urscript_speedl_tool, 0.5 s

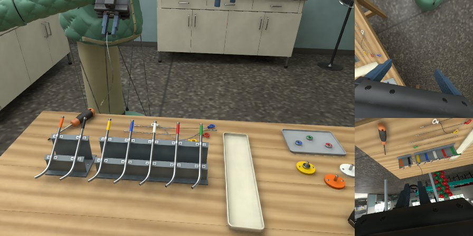R -219 252 899, -5 64 -77, 100 0 -6, 21. L 192 185 1136, 0 100 0, 62 0 79, 110. Camera 568, 1 54 84, 100 -2 0

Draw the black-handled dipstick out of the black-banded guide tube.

speedl(in_tool([-0.080, 0.179, 0.016, 0.02, 0.00, 0.02]), a=5) # right
rq_move(254) # right
speedl(in_tool([0.000, 0.000, 0.000, 0.00, 0.00, 0.00]), a=5) # left
rq_move(0) # left
